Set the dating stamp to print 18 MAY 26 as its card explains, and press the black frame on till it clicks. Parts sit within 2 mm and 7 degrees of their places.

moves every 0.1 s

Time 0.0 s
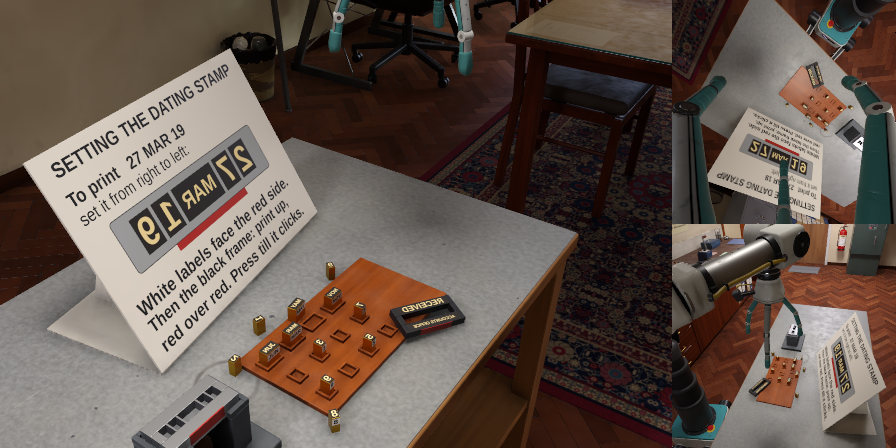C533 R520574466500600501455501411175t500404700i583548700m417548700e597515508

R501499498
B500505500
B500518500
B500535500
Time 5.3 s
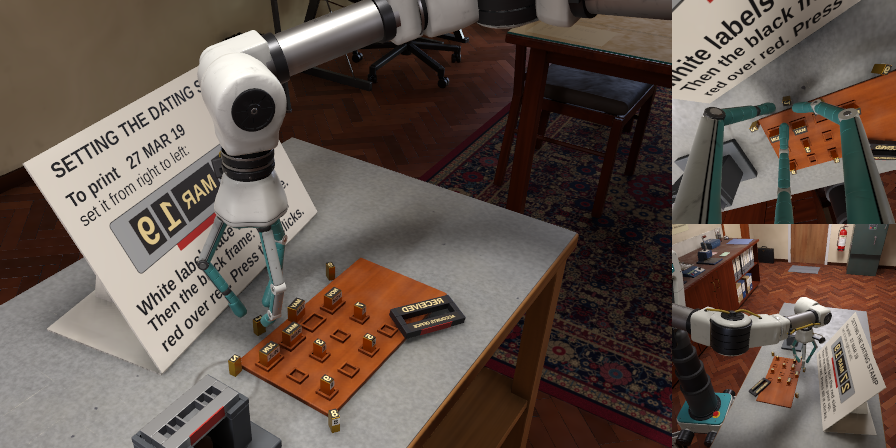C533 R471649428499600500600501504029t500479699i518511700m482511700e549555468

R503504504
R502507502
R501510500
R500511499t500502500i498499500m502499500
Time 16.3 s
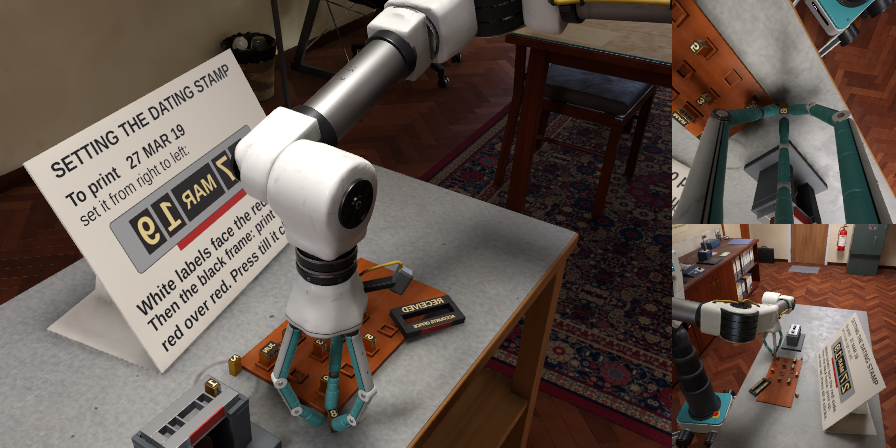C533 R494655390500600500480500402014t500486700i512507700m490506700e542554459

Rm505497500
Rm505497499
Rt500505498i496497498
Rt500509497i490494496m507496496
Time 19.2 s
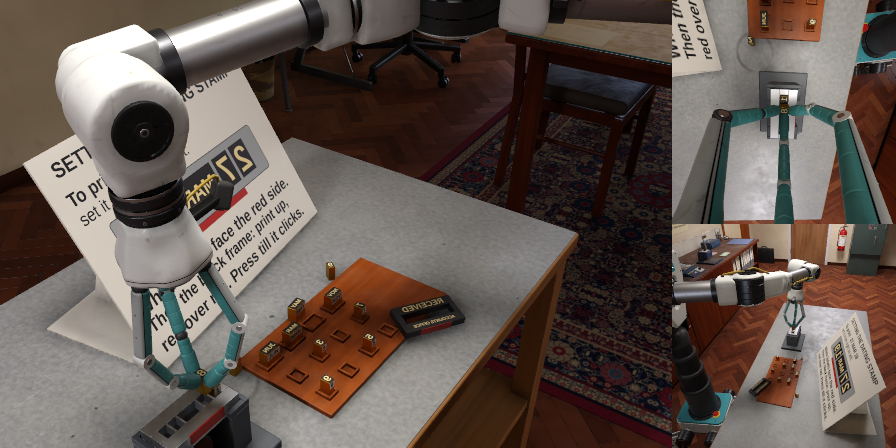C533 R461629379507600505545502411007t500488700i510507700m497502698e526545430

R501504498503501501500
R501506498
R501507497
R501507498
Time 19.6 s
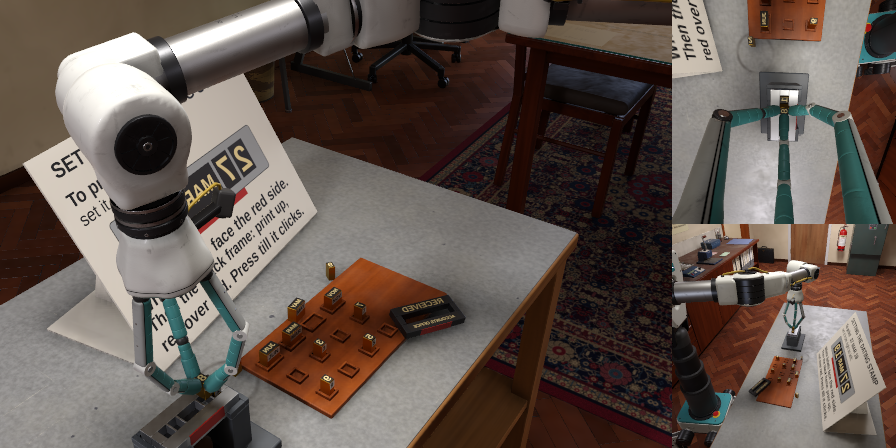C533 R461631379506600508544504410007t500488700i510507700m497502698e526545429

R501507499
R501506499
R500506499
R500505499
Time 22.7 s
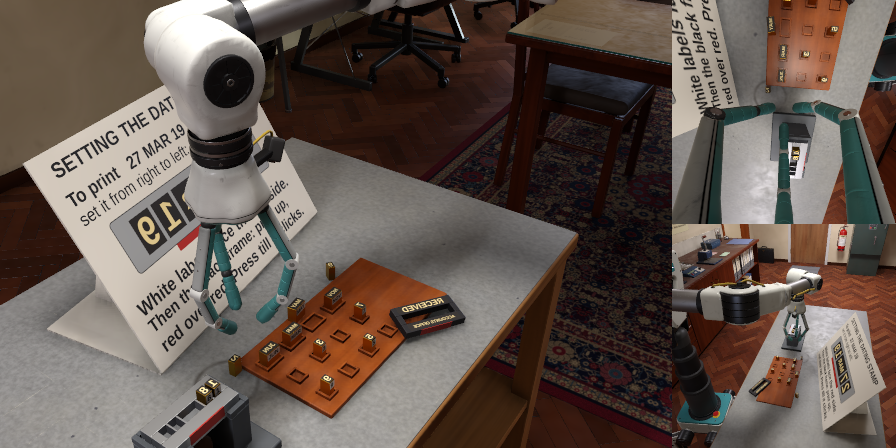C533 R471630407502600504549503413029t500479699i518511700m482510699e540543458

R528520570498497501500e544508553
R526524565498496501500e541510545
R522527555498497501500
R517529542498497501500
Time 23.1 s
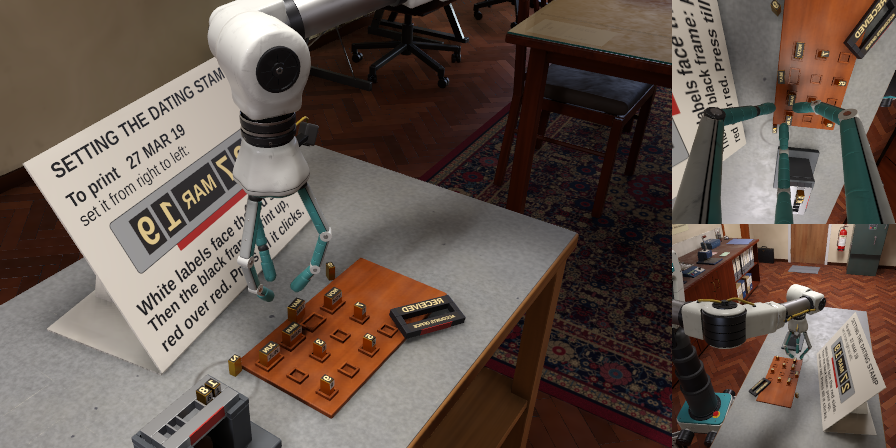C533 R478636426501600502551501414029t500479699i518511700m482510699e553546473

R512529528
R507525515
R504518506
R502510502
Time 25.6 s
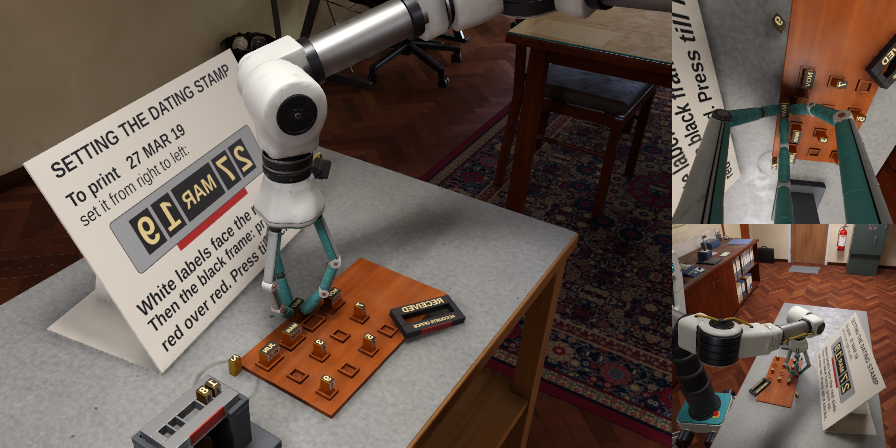C533 R482653435500600500553500415013t500486700i513508700m492505700e557554476

Rt500506498i493495497m504497498
Rt500510497i489492496m506496497
Rt500509497i491493496m504498498
Rm505498498
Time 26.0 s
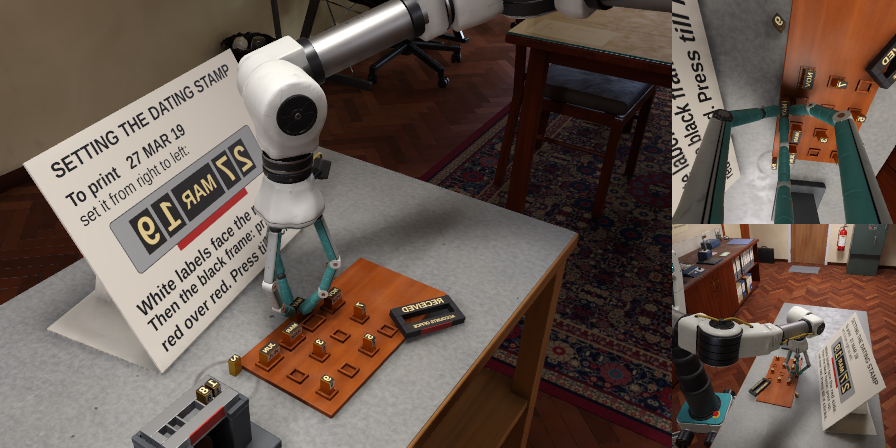C533 R482653435500600500553500415010t500488700i511507700m493504699e557554476

Rt500507498i492493497
Rm505497498
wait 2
R500489498
R499478496i492491497
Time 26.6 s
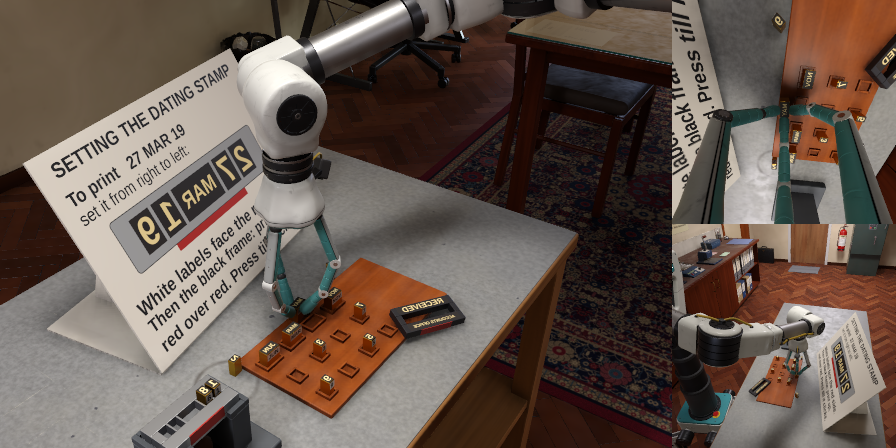C533 R482653435500600500553500415010t500488700i511508700m493504699e557554476

R495463486500501500500t500508497i491491496
R490452472500502499500
R483449454500503499500
R478451440501503499500
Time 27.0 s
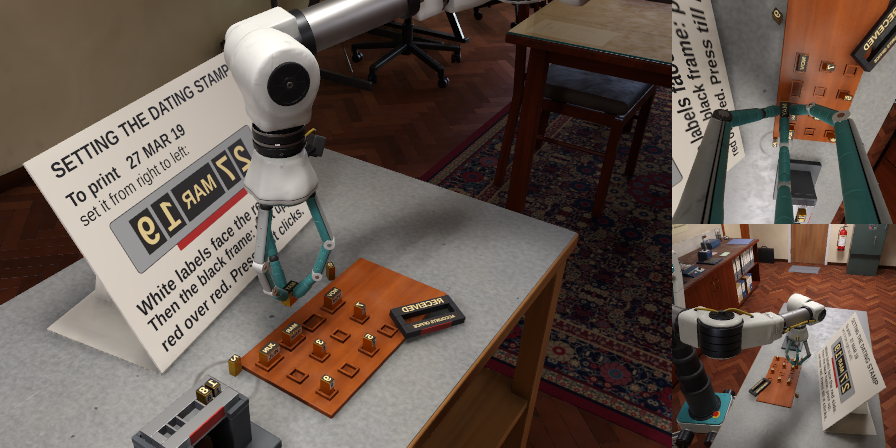C533 R480641429500600500552500414010t500488699i511507700m493504699e554548474

R473458430501504499500
R471464424501504499500e458482449
R470471420501504499500e458486442
R470476419500504500500
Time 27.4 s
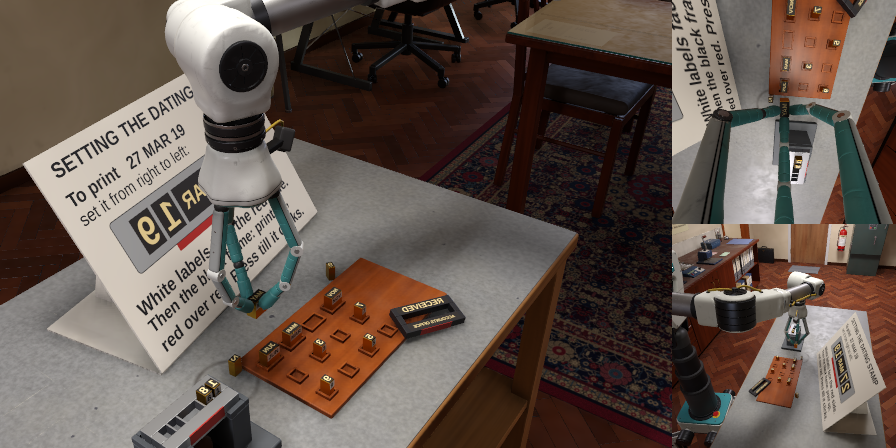C533 R472630410501600501549500413010t500488699i511507700m493504699e541542459

R470482420500504500500
R472488425500504500500
R476496434500504500500
R480503445
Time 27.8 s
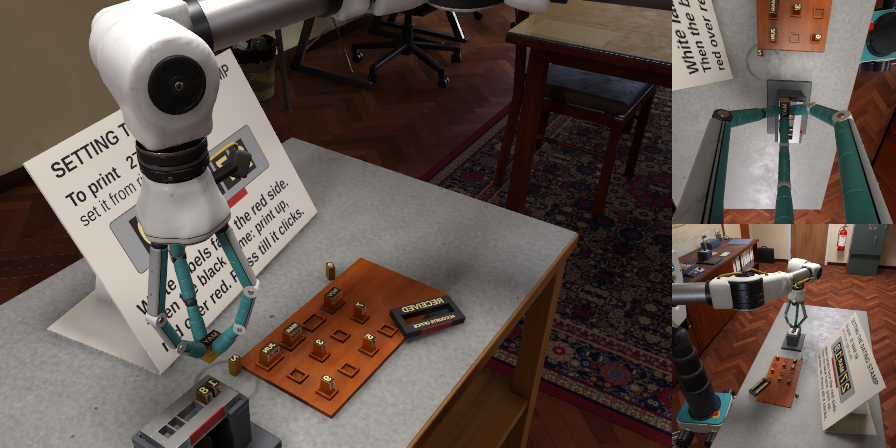C533 R461625384502600501544500410010t500488699i511507700m493504699e529542438

R487509462500502500500
R493512477
R497510489i491490496m504498499
hold
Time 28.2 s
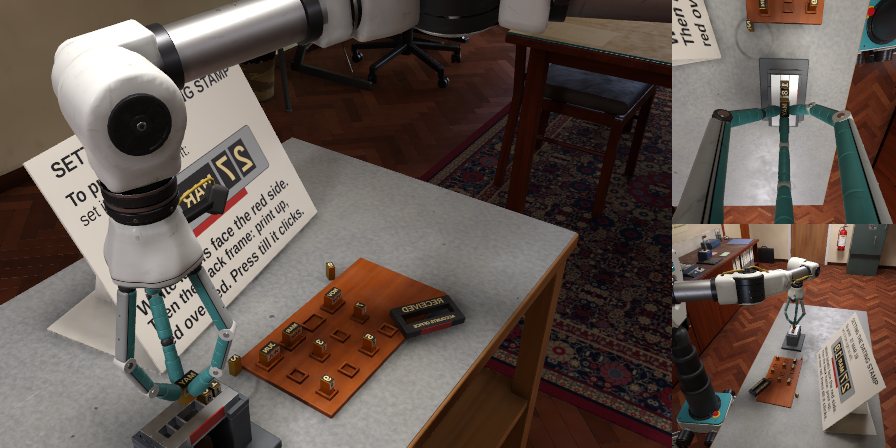C533 R458628375503600501543500410010t500488699i511507700m493504699e526544429

R500502498
hold
hold
hold
R501502500500502499500
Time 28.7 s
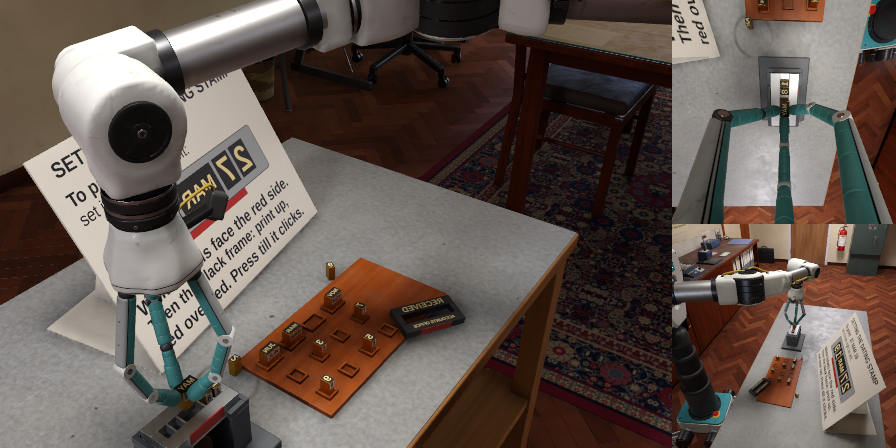C533 R458629374502600501543500410010t500488699i511507700m494504699e526545428

R500504500500503498500
R500507499500503498500
R500507499500502498500
R501507498
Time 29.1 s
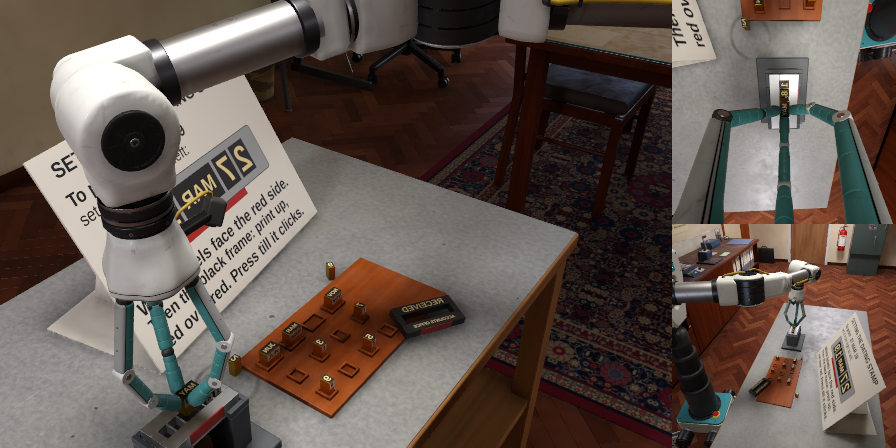C533 R458631374504600501540499408010t500488699i511507700m494504699e526546427

R501506499
R501506499
R500505499
R500505498
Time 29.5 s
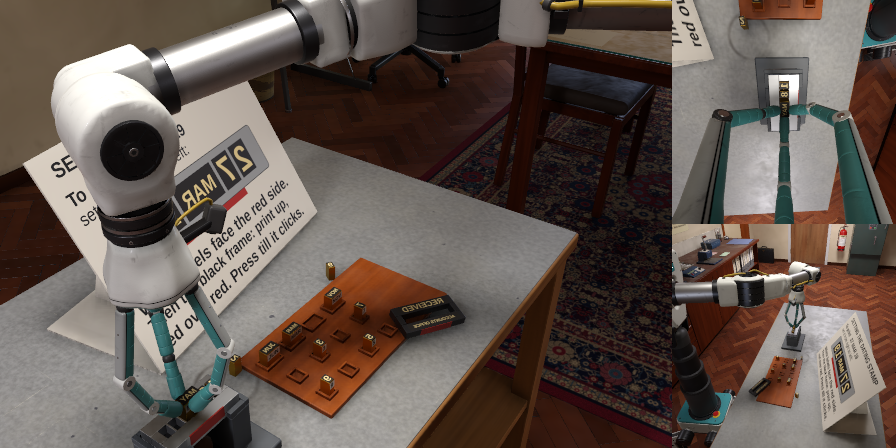C533 R458633374505600501540499408010t500488699i511507700m493505699e526547427

R501506499
R501505499
R501503499
hold
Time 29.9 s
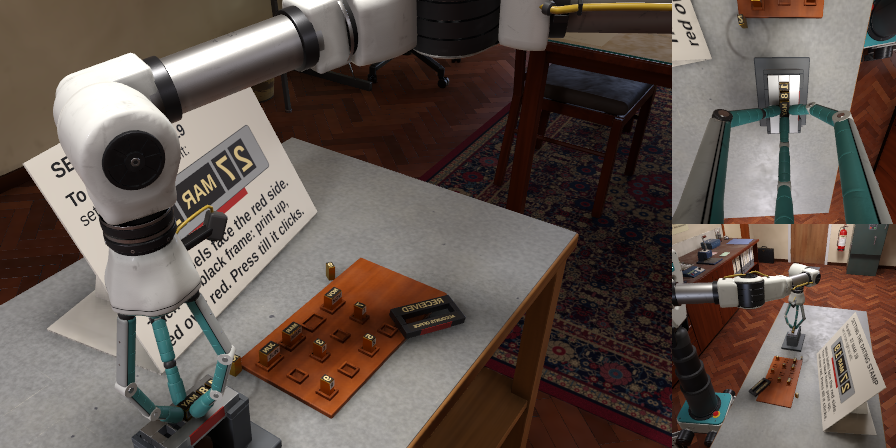C533 R458635374505600501540499408010t500488699i511507700m494505699e526548426

hold
hold
R501500499t500505499i493493497m502498499
Rt500502500i498498499m501499500
Rt500499500i501500500m499500500
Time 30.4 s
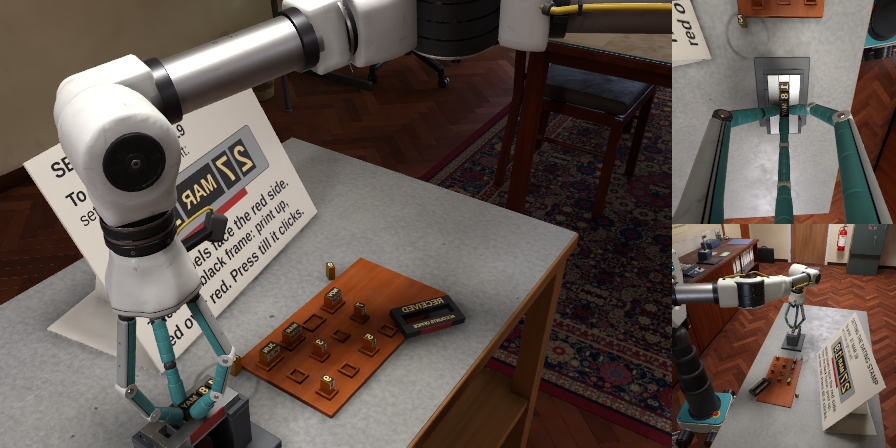C533 R458635374505600501540499408011t500487700i512507700m493504700e526549426

Ri501501500m499501500
Rt500498500i502501500m498501500
Rt500498500i502501500m498502500
Rt500495500i504502500m494503500
Rt500497500i502501500m494504500
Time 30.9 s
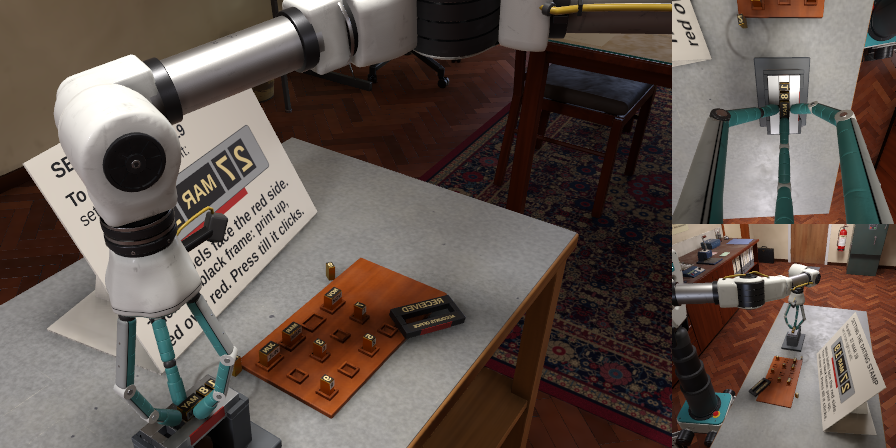C533 R458635374505600501540499408018t500484700i515509700m490507700e526549426

hold
Ri500499499m497501500
R500497499t500498500i501500499m497501500
R500490499t500497500i502501500m497501500
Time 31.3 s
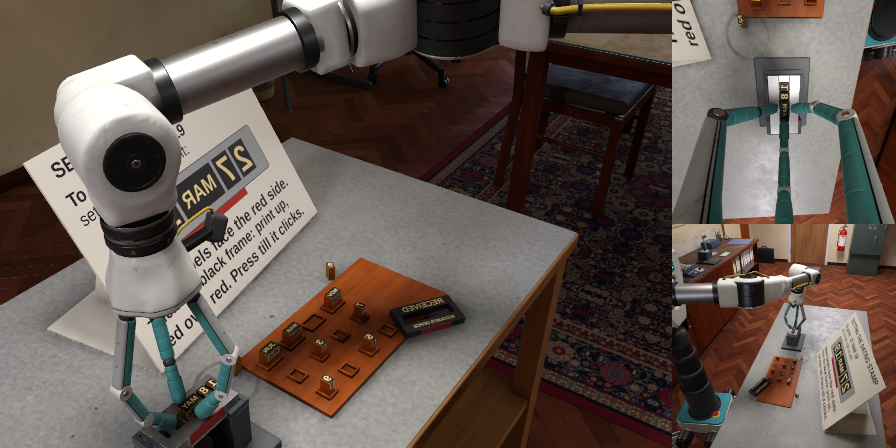C533 R458635374505600501540499408024t500482700i516509699m484509700e526549426

R501481500500499500500i502501500
R502478503500492501500
R503479508500483501500
R506485518500470501500
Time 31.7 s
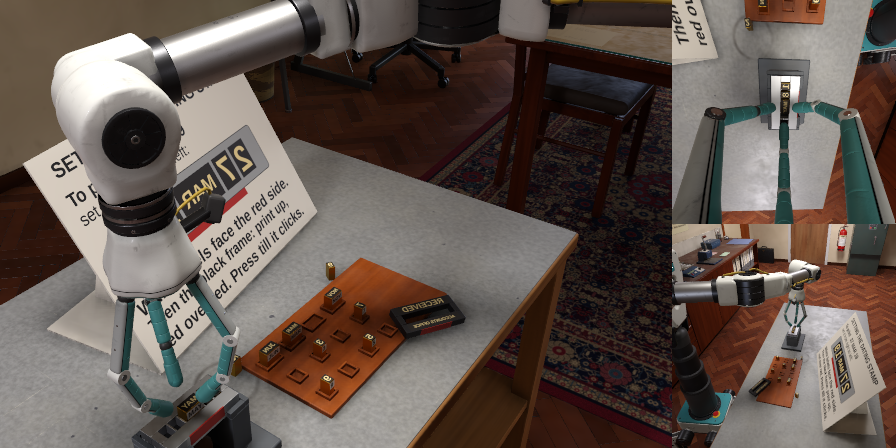C533 R458630375504600501543499410028t500479700i518510699m482510700e526546428

R508490528500460501500
R510498537499452501500
R511504542499448501500
R512511545499446501500
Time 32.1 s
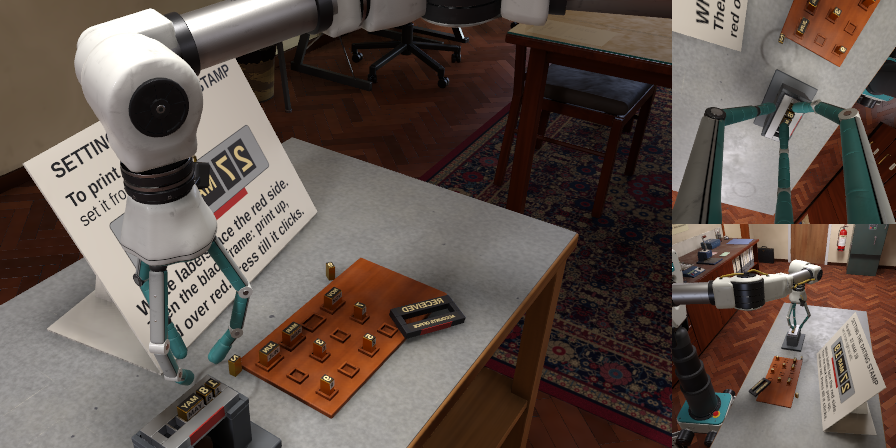C533 R460628385502600502580499441029t500479700i518510699m482510700e529544438

R512515546499446501500
R512520546499446501500
R512524545499447501500
R511527542499448501500
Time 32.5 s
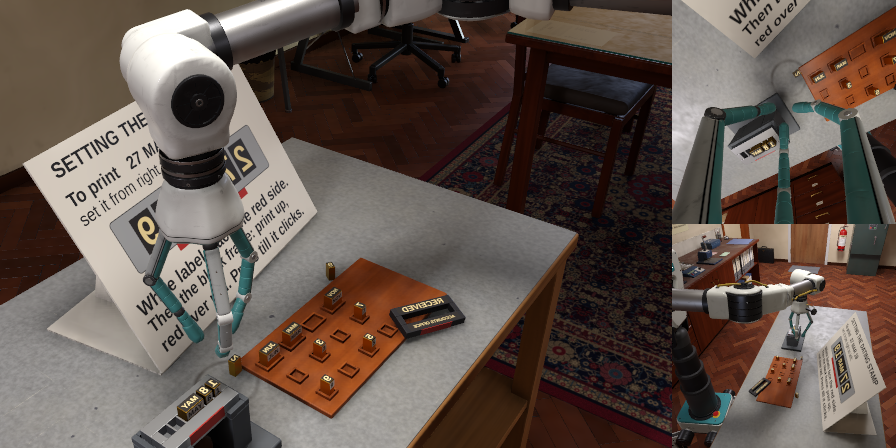C533 R464634400501600501600499494029t500479700i518510699m482510700e535547450

R510530537499452501500
R508530529499459500500
R505528520499468500500
R503525511500479500500
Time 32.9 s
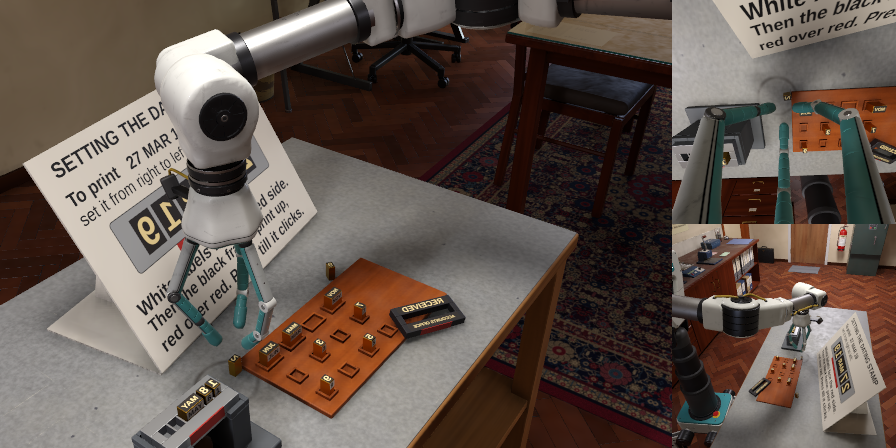C533 R466643410500600500592500540029t500479700i518510699m482510700e540552457

R502521505
R501514501500495500500
hold
hold
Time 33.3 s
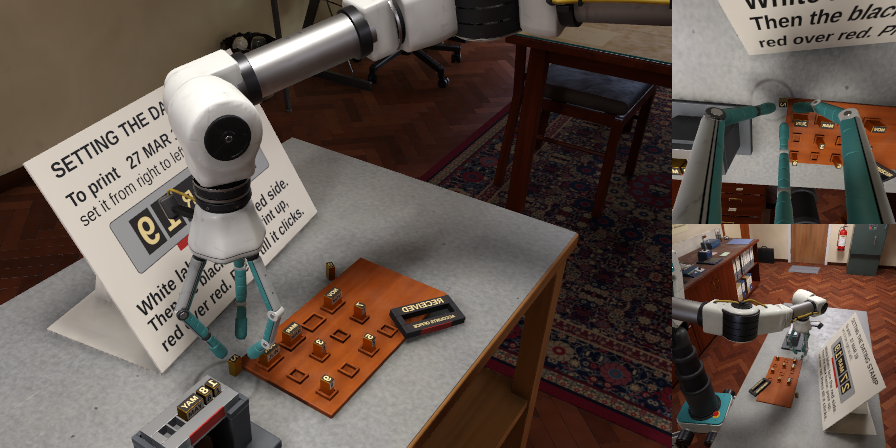C533 R467648412500600500587500548029t500479700i518510699m482510700e540555457

hold
hold
R500503498
R500507498
R500511498
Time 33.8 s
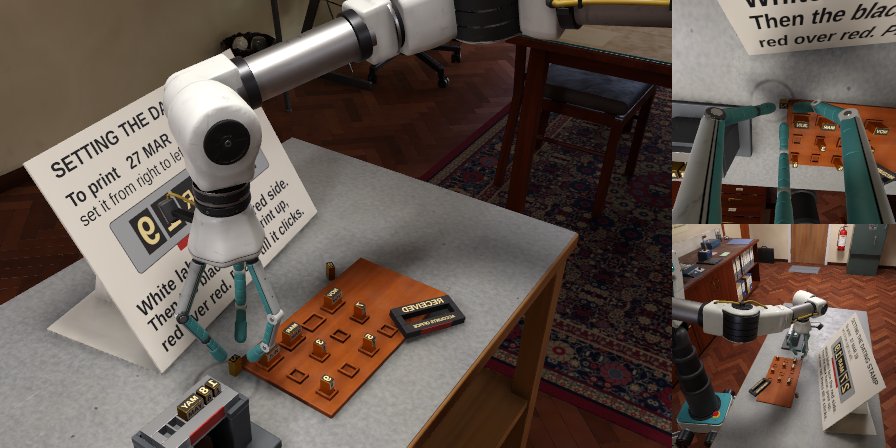C533 R466650412500600500587500549029t500479700i518510699m482510700e540556457

R501512498t500502500i498499500m502499500
R501511498t500505498i495497498m506497498
R501510499t500502500i498499500m501499500
R500507499
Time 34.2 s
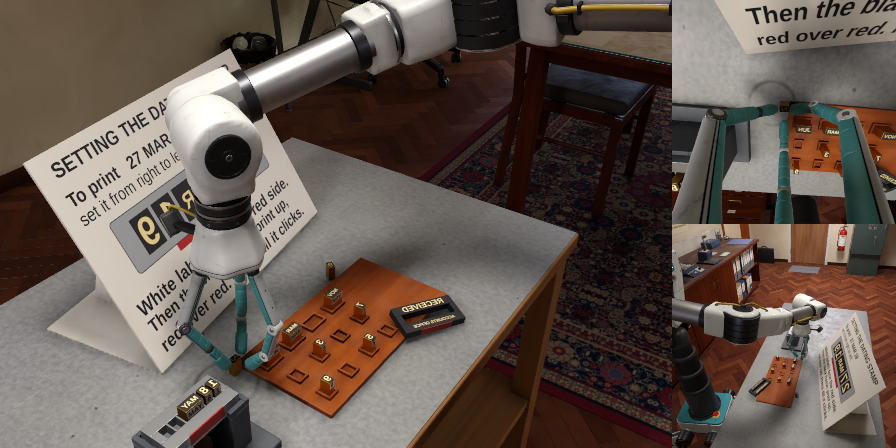C533 R466654411500600500587500549022t500483699i515509699m486508699e540558456

Rm498501501
R500502499
hold
Rt500503500i498499500m502499500
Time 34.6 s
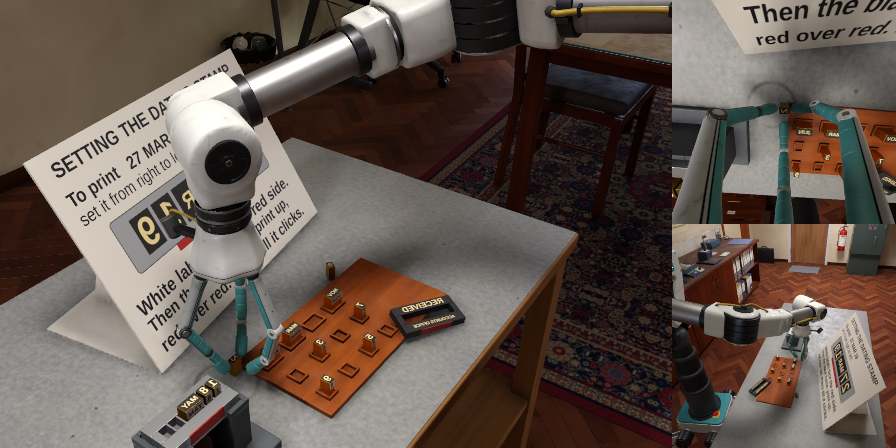C533 R466655412500600500587500549024t500482700i516509699m484509699e540558456

R501499499t500505500i496497500m504498500
Rt500505500
Rt500505500i496498500m504498500
Rt500501500i499500500m504497500
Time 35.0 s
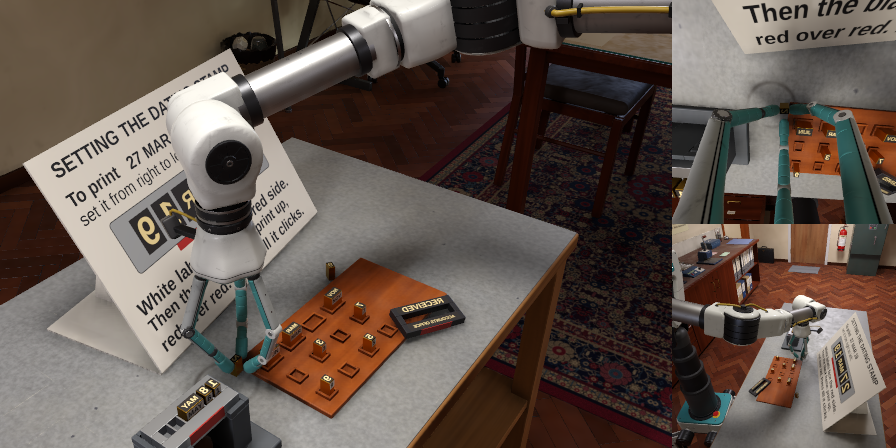C533 R466655412500600500587500549015t500487700i512508700m489507699e540558456

Rm504497500
Ri500499499m504497500
Rm504498500
Ri500499500m504498500
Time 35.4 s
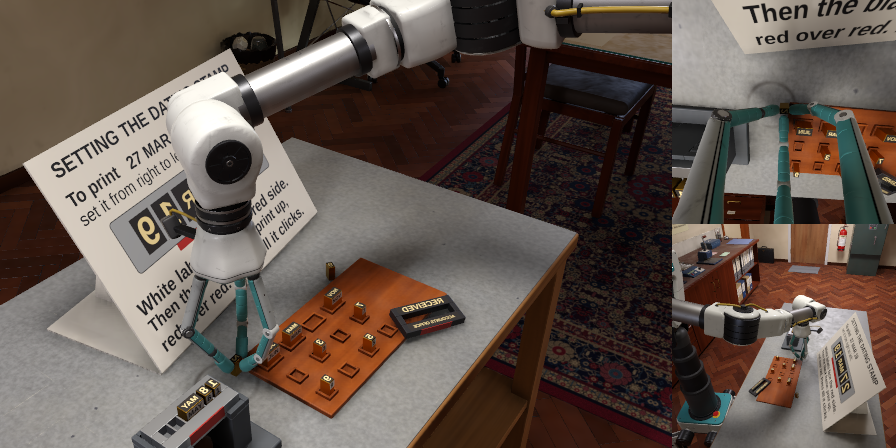C533 R466655412500600500587500549011t500486700i513508699m494503700e540558456

Rm505498500
Rt500505498i496497498m504498498
Rt500509497i491494496m507496496
Rt500506498i494496498m503498498
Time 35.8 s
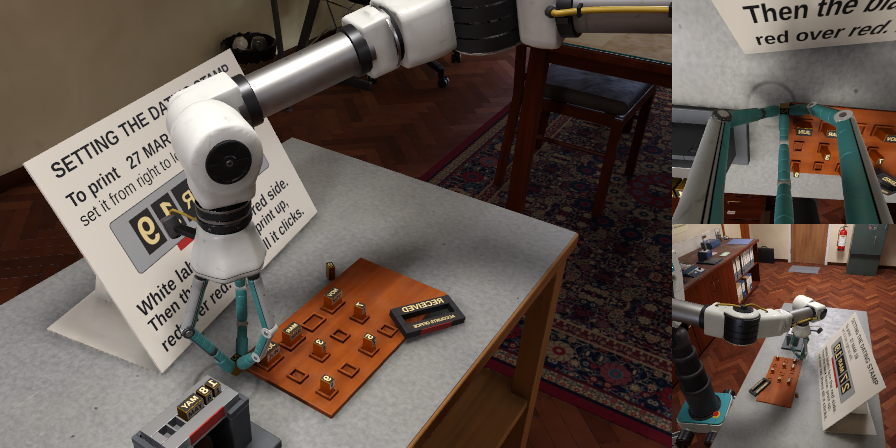C533 R466655412500600500587500549007t500488699i512508699m498502698e540558456

hold
hold
R500490499
R500480498500502501500m503498498
